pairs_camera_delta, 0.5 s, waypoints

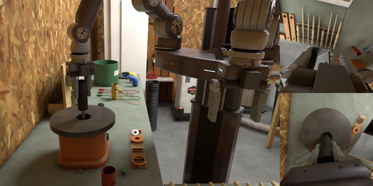R -219 2 814, -3 95 32, 83 -16 54, 37. L 222 53 506, -4 95 32, -100 -2 -6, 94. Base. Camera 541, 3 -95 -32

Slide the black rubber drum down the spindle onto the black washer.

R: position x=-1 y=+42 z=+15 rotation rx=-0.2 ry=+0.1 rz=-0.4 grip=-5 | L: position x=+0 y=+0 z=+0 rotation rx=+0.0 ry=+0.3 rz=+0.1 | base forward=+0 left=+0 turn_left=+0.0
